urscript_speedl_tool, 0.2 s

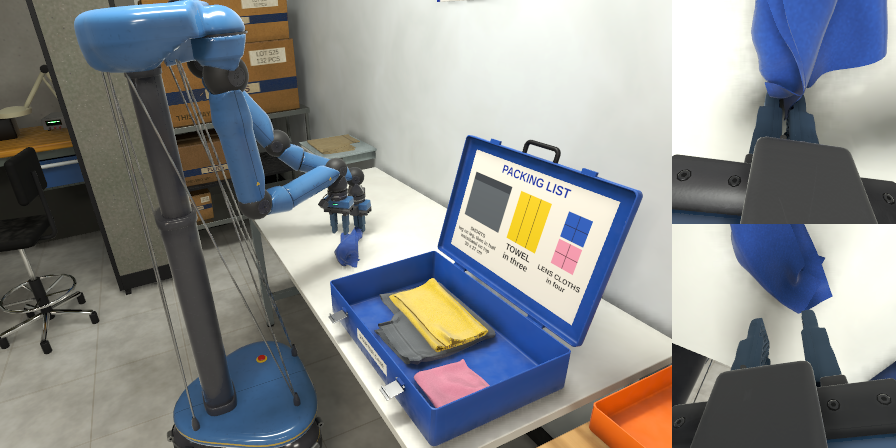R -35 723 1461, 0 100 -1, 92 0 -39, 32. L 40 834 1682, 6 100 0, -89 5 46, 9. Base. Camera 850, -3 43 90, 100 7 0

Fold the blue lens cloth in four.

speedl(in_tool([0.000, 0.000, 0.000, 0.00, 0.00, 0.00]), a=5) # right
rq_move(168) # right
speedl(in_tool([0.003, 0.003, 0.001, 0.00, 0.00, 0.00]), a=5) # left
rq_move(236) # left
set_base([0.000, 0.000, 0.00])
